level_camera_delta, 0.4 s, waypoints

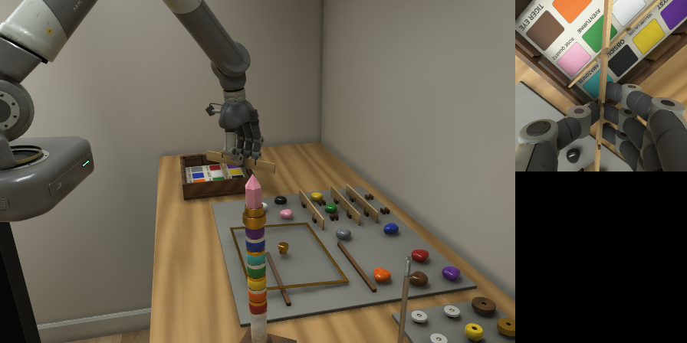R -57 387 1165, 6 99 10, 56 -12 82, 0, tips 0 -12 175, 30 10 177, 0 10 177, -30 9 178. Base. Camera 486, -1 35 94, 100 3 0

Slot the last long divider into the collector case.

R432497538500551500500t500521489i500488495m500490496r500489495 B500500500
